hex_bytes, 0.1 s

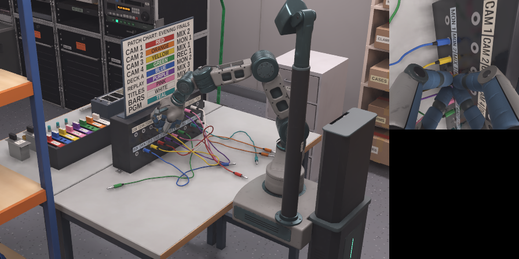R -129 988 2108, -41 84 35, 2 -38 92, 6, tips 0 -16 155, 11 0 154, 0 9 153, -15 0 155. Base. Camera 2016, 0 43 90, 100 0 0

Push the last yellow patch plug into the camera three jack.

81280B805800800800FFF800800800800800800800800800800800800800800800
